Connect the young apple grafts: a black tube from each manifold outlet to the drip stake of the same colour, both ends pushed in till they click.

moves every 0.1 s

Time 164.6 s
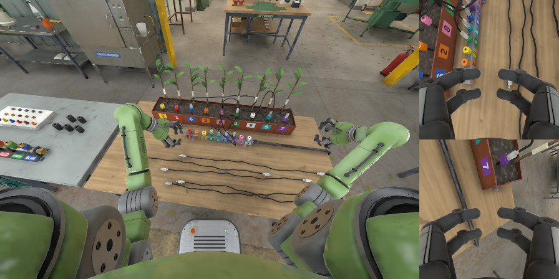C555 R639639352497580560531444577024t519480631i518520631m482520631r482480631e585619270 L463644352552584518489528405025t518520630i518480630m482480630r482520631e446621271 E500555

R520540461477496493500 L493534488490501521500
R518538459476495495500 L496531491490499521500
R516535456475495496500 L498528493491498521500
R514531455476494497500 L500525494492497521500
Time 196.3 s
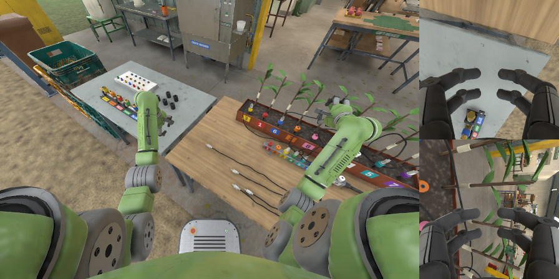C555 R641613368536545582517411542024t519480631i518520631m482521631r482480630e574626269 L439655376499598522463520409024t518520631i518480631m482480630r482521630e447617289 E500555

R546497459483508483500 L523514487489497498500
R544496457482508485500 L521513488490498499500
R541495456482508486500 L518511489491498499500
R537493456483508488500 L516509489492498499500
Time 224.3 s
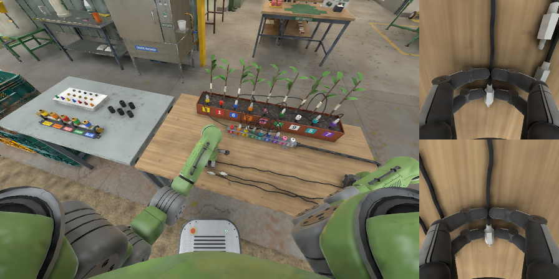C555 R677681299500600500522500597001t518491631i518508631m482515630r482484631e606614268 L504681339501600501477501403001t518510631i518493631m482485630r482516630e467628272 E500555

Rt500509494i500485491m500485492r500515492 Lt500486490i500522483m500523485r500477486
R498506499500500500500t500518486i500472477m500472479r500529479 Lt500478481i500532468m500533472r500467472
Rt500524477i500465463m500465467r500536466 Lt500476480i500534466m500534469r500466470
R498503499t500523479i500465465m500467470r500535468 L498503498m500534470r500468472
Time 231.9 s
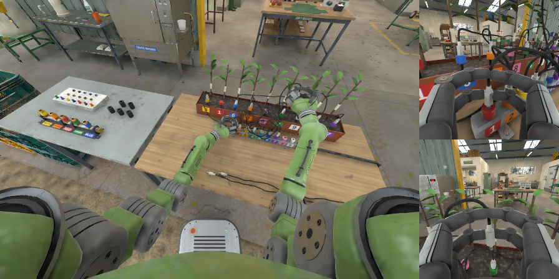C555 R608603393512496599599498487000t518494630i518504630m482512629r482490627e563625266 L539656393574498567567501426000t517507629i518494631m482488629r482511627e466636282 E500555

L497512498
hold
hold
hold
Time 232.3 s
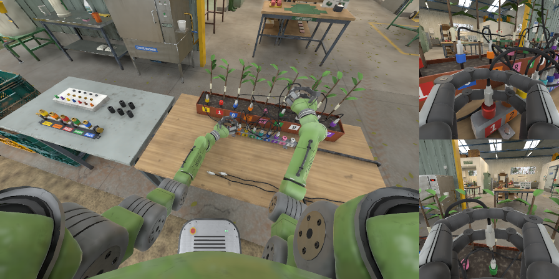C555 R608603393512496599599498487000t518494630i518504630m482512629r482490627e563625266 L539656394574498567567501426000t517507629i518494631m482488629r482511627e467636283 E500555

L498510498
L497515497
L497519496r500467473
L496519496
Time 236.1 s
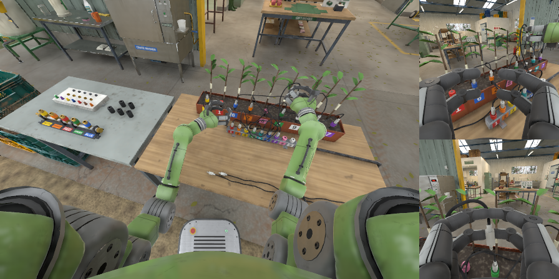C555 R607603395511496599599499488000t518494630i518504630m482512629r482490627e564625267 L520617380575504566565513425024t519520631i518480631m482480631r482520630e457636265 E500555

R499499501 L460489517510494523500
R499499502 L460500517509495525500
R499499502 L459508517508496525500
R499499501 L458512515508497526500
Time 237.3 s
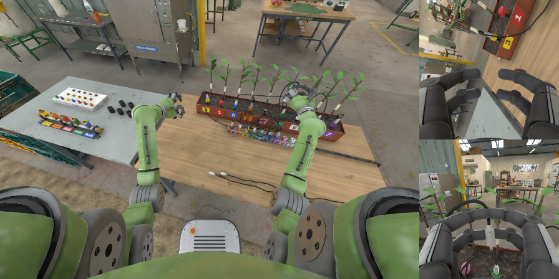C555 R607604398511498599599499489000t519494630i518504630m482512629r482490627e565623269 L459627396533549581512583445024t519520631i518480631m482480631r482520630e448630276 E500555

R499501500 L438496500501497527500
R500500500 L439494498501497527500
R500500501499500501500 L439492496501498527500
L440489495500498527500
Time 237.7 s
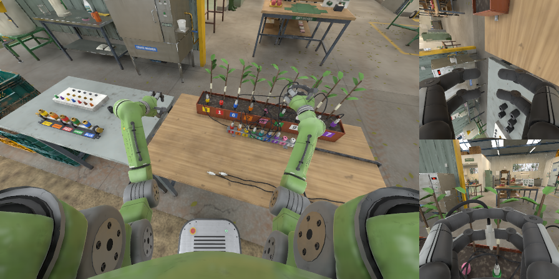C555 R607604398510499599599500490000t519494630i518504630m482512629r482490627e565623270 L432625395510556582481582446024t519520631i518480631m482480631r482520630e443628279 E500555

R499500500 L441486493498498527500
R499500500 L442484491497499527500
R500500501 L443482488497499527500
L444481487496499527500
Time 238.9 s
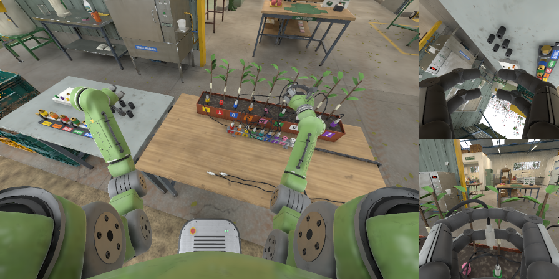C555 R607605400510500600600500490000t519494630i518505630m482512629r482490627e566623271 L385610385465558573434540437024t519520631i518480631m482480631r482520630e433622284 E500555

R500500499 Le499507505
hold
hold
Le499504502
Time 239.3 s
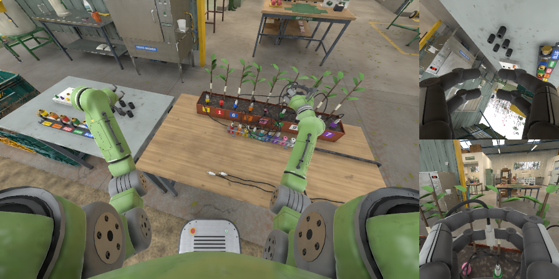C555 R607605400510500600600500490000t519494630i518505630m482512629r482490627e566623271 L385610385465558574434541437024t519520631i518480631m482480631r482520630e433622285 E500555

hold
hold
hold
hold
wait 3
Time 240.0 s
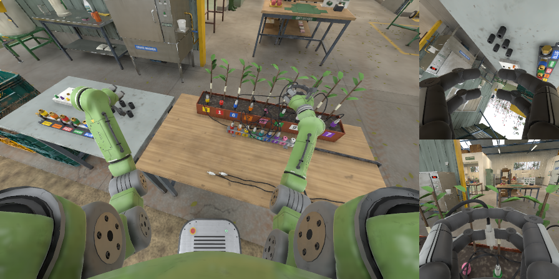C555 R607605400510500600600500490000t519494630i518505630m482512629r482490627e566623271 L385610385465558574434541437024t519520631i518480631m482480631r482520630e433623285 E500555

Rt499525477
hold
hold
Rt500525477
hold
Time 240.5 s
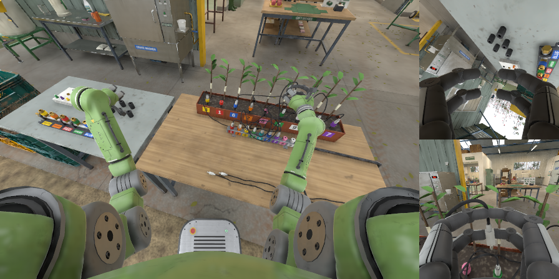C555 R607605400510500600600500490000t518493630i518505630m482512629r482490627e566623271 L385610385465558574434541437024t519520631i518480631m482480631r482520630e433623285 E500555

hold
Ri500465462
Rm500464467
Rt500525475i500464461r500534472
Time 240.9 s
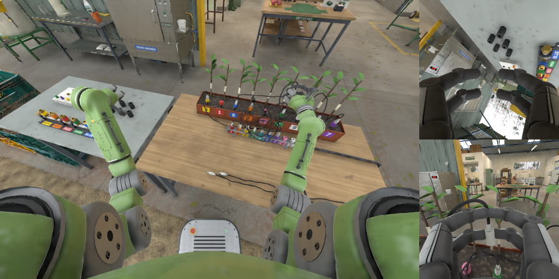C555 R607605400510500600600500490000t519494631i518505631m482512629r482490627e566623271 L385610385465558574434541437024t519520631i518480631m482480631r482520630e433623285 E500555

hold
hold
Rr500534471
hold
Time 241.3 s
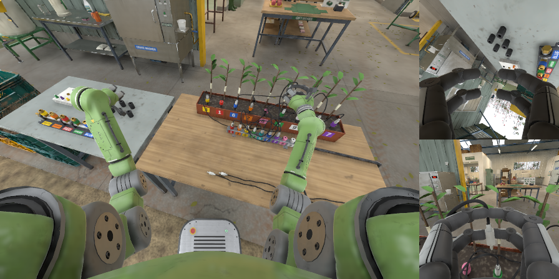C555 R607605400510500600600500490000t519493631i518505631m482512629r482490627e566623271 L385610385465558574434541437024t519520631i518480631m482480631r482520630e433623285 E500555

hold
hold
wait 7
B500501501
B503506510
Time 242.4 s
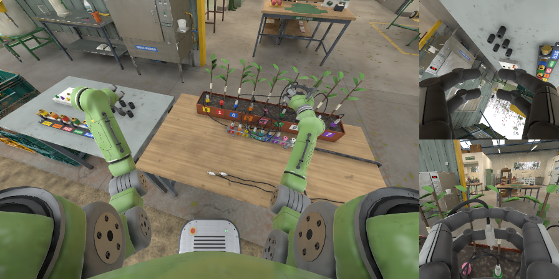C555 R607605400510500600600500490000t519493631i518505631m482512629r482490627e566623271 L385610385465558574434540437024t519520631i518480631m482480631r482520630e433623285 E500555

B507515526
B512526544
B515535558
B517540565
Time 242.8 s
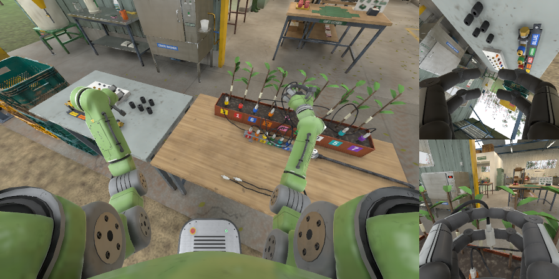C555 R606606400509500600600500491000t519493631i518505631m482512629r482490627e568623268 L384610385464558573434540436024t519520631i518480631m482480631r482520630e434623286 E500555

B517541566
B515537560
B512529550
B508519533
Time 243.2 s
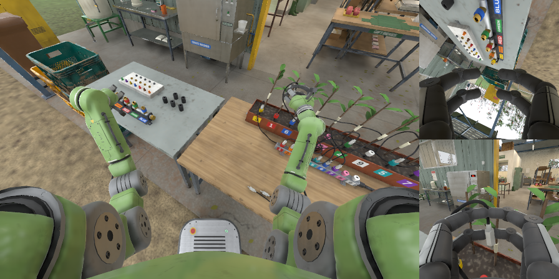C555 R608605399510500600600499490000t519493631i518505631m482512629r482490627e570623268 L386611384465558574434541437024t519520631i518480631m482480631r482520630e437623284 E500555

B504508515
hold
Rt499526476
hold
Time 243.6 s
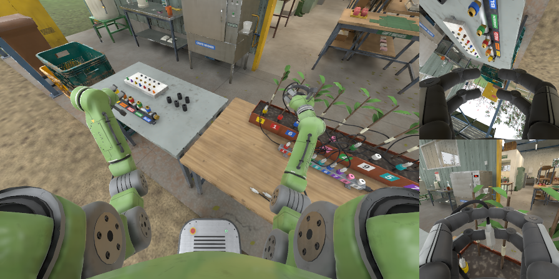C555 R607605400510500600600500490000t519493631i518505631m482512629r482490627e565623271 L385609385465558574434540437024t519520631i518480631m482480631r482520630e432623285 E500555

hold
hold
hold
hold
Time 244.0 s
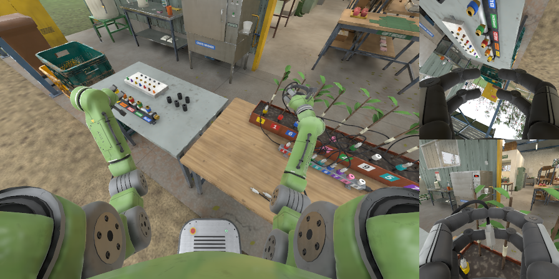C555 R607605400510500600600500490000t518493631i518505631m482512629r482490627e567623271 L385610385465558574434541437024t519520631i518480631m482480631r482520630e433623285 E500555

hold
hold
hold
hold
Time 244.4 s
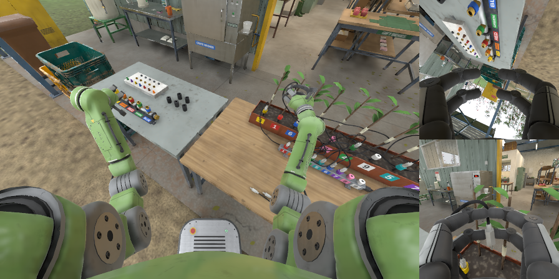C555 R607605400510500600600500490000t518493631i518505631m482512629r482490627e566623271 L385610385465558574434541437024t519520631i518480631m482480631r482520630e432623285 E500555

hold
hold
hold
hold
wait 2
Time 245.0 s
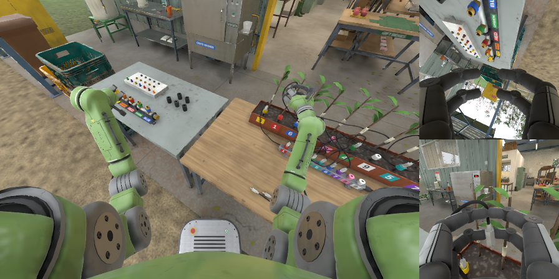C555 R607605400510500600600500490000t518493631i518505631m482512629r482490627e566623271 L385610385465558574434541437024t519520631i518480631m482480631r482520630e433623285 E500555

hold
hold
hold
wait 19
R502515497
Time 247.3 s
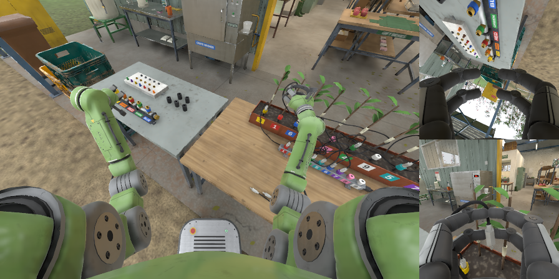C555 R607605400510500600600500490000t518493631i518505631m482512629r482490627e566623271 L385610385465558574434541437024t519520631i518480631m482480631r482520630e433623285 E500555

R503533496
R502547497
R501550499
R501545499
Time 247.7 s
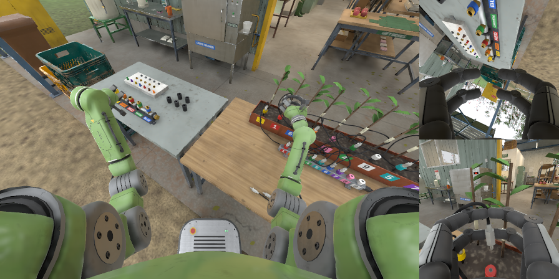C555 R608622399510500600600500490000t518493631i518505631m482512629r482490627e565630269 L385610385465558574434541437024t519520631i518480631m482480631r482520630e433623285 E500555

R502534498500501500500
R502518498
hold
hold
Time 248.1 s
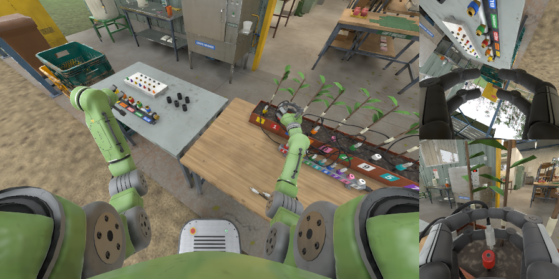C555 R608632399510500599599500490000t518493631i518505631m482512629r482490627e565633268 L385610385465558574434541437024t519520631i518480631m482480631r482520630e432623285 E500555

hold
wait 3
R501499500
hold
hold
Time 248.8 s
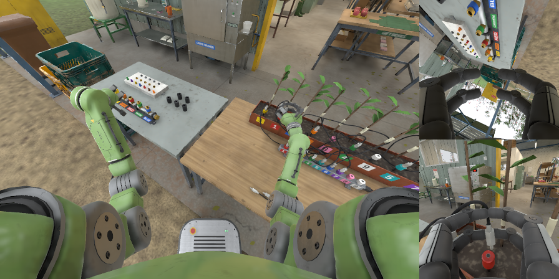C555 R609632399510500599599500490000t518493631i518505631m482512629r482490627e565633269 L385610385465558574434541437024t519520631i518480631m482480631r482520630e433623285 E500555

hold
hold
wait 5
R499508501504500505500
R498515503507501508500
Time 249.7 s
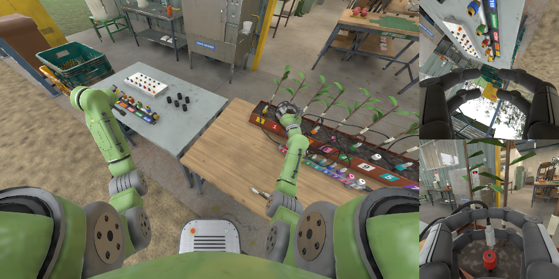C555 R608634400510497599599505490000t518493631i518505631m482512629r482490627e566634269 L385610385465558574434541437024t519520631i518480631m482480631r482520630e433623285 E500555

R499516502506501507500
R500511500
R500508499
R499506498
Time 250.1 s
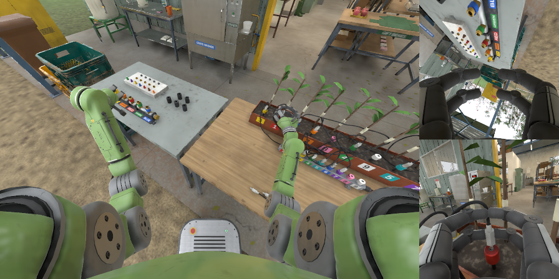C555 R608639400511494599599509489000t518493631i518505631m482512629r482490627e565637270 L385610385465558574434541437024t519520631i518480631m482480631r482520630e432623285 E500555

R499507496
R499509495
R500512496
R500513497
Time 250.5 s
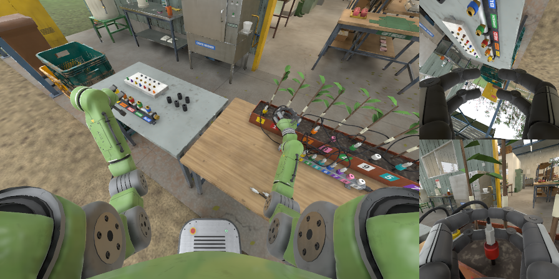C555 R608640400511493599599509489000t518493631i518505631m482512630r482490627e566638270 L385610385465558574434541437024t519520631i518480631m482480631r482520630e433623285 E500555

R500511498
hold
hold
hold
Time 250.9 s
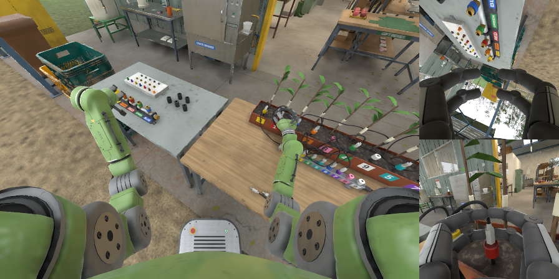C555 R608641400511493599599508489000t518493631i518505631m482512630r482490627e566638270 L385610385465558574434541437024t519520631i518480631m482480631r482520630e433623286 E500555

hold
R500514497
R500519496
R500517496
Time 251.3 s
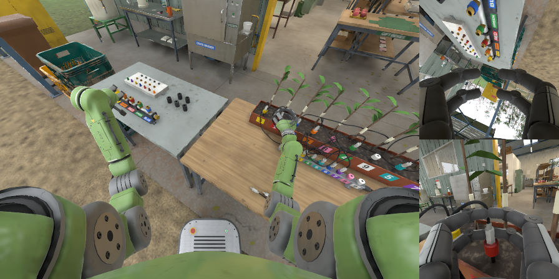C555 R609642400511492599599508489000t518493631i518505631m482512630r482490627e566639271 L386610385465558574434541437024t519520631i518480631m482480631r482520630e433623286 E500555

hold
R500516497
hold
R500515497
R500511498
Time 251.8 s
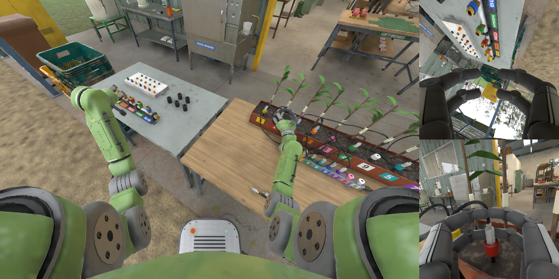C555 R609642400511492599599508489000t518493631i518505631m482512630r482490627e566639271 L386610386465558574434541437024t519520631i518480631m482480631r482520630e433623286 E500555

R500505498
R500500499
R501496499
R500496499
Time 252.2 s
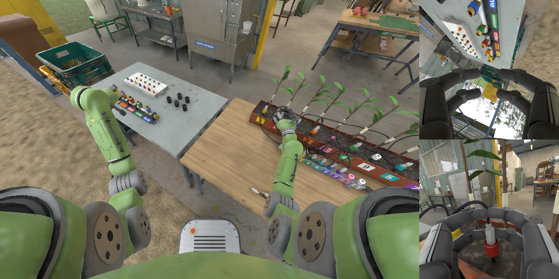C555 R608641399511494599599509489000t518493631i518505631m482512630r482490627e565638269 L385610385465558573434540437024t519520631i518480631m482480631r482520630e432623285 E500555

R500496499
hold
hold
R500498498i500465462r500533472
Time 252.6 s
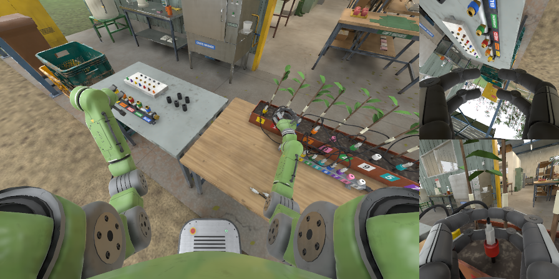C555 R608641399511494599599509489000t518493631i518505631m482512630r482490627e565638269 L385610385465558573434540437024t519520631i518480631m482480631r482520630e432623285 E500555

R500500498t501518484i500473474m500471477r500526482
Rt501502495i500495492m500490493r500507496
Rt500489500i500513499m500506500r500492503
R500501499t500487500i500516500m500508500r500490503
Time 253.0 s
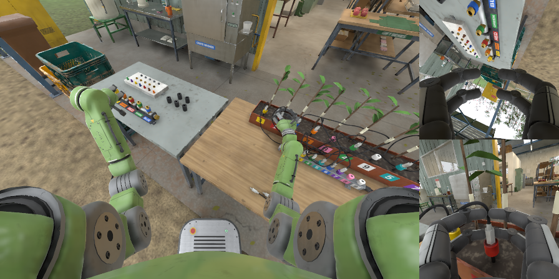C555 R608641399511494599599509489001t519490629i518507629m482514630r482488628e565638269 L385610385465558574434541437024t519520631i518480631m482480631r482520630e433623285 E500555

Rt500487501i500517501m500508500r500489503
Rt500492501i500509501
Ri500502500m500502500r500498500
Rt500497501r500501500
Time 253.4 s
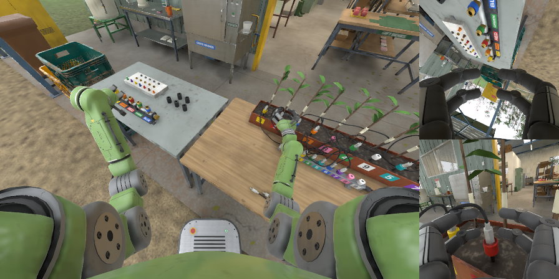C555 R608642399511494599599509489028t518478630i518521630m482521630r482478631e565638269 L385610385465558574434540437024t519520631i518480631m482480631r482520630e432623285 E500555

Rm500499500
Rt500499500
Rt500502500i500499500r500502499
R499499499t500507498i500492497m500492497r500508496
Rt500512495i500485493m500486493r500515492
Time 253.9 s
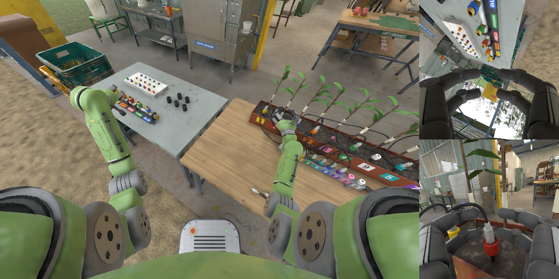C555 R608642399511494599599509489023t519480630i518519630m482519630r482482630e565638269 L385610385465558574434541437024t519520631i518480631m482480631r482520630e432623285 E500555

Rt500512494i500484491m500484491r500516491
Rt500506498i500492497m500491497r500509497
Rt500491505i500512506m500508504r500490505
Rt500488506i500515508m500509505r500488506
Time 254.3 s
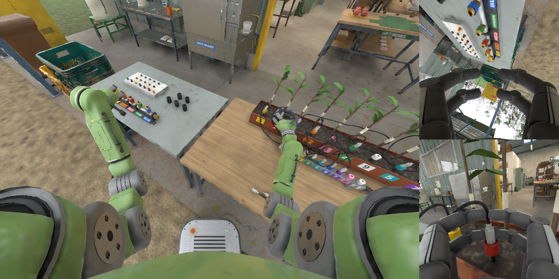C555 R608642399511494599599509489005t519487628i518508625m482514628r482488628e565638269 L385610385465558574434541437024t519520631i518480631m482480631r482520630e432623285 E500555

Rm500510504r500487505
Rt500495501i500506501m500505501r500494501
R499499499t500495500i500503500
Rm500500499
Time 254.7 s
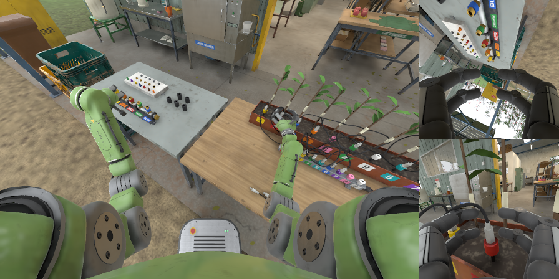C555 R608642399511494599599509489028t519477631i518521631m482523631r482477631e565638269 L385610385465558574434540437024t519520631i518480631m482480631r482520630e432623285 E500555

Rt500497500r500500499
hold
Rr500501500
Rt500499500
hold
Rt499500500
R499497492t500501500i500499500m500499500r500501500 L503499499
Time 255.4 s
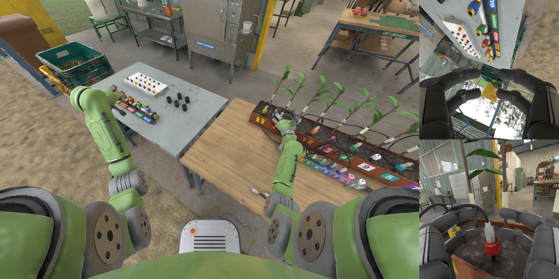C555 R608642399511494599599509489030t518476631i518522631m482523631r482478631e565638269 L385610385465558574434540437024t519520631i518480631m482480631r482520630e432623285 E500555

R497493476t500510496i500486493m500486493r500514493 L510498500500501498500
R490483467501497499500t500518490i500473483m500473483r500527483 L518497501501502496500
R477468471503491499500t500522486i500468476m500468476r500532476 L524496502501502495500
R466458481503485498500t500494504i500510506m500509506r500490506 L529496502500503495500
